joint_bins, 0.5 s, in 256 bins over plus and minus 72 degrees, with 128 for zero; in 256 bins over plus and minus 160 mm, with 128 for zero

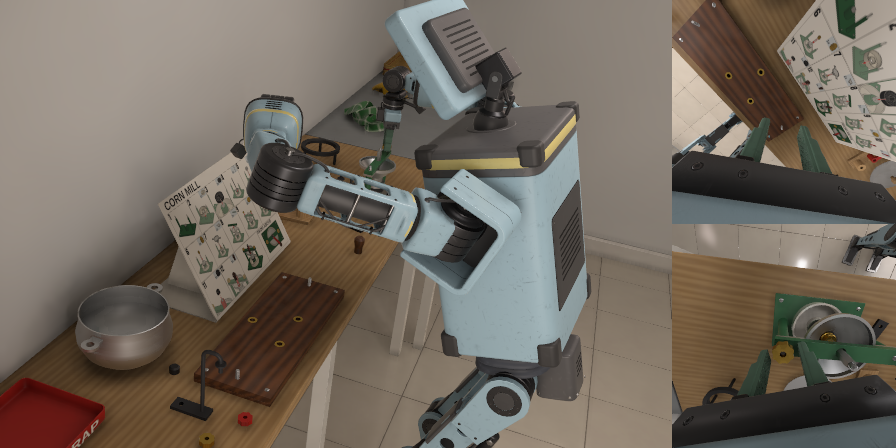R joints 104 65 -86 67 89 -90 154, 515 -562 173, 1 1 -100, -46 89 1, 39. L joints 128 39 -100 102 -75 89 -69, 475 179 278, 1 0 -100, 76 -65 1, 39. Torso joints 471. Base. Camera -291 1449 1020, 38 -80 -47, -88 -47 10

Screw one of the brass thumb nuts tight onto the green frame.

128 128 127 129 128 129 26 85 128 128 128 128 128 128 128 92 128 128 128 128
